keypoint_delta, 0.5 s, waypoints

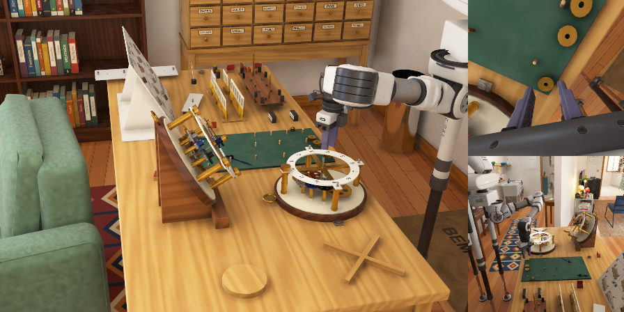R 305 799 1558, 0 100 -1, 62 1 79, 36. Base. Camera 848, 1 48 88, 100 -2 0

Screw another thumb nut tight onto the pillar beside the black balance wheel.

R501526499498501502498500502 B500500500
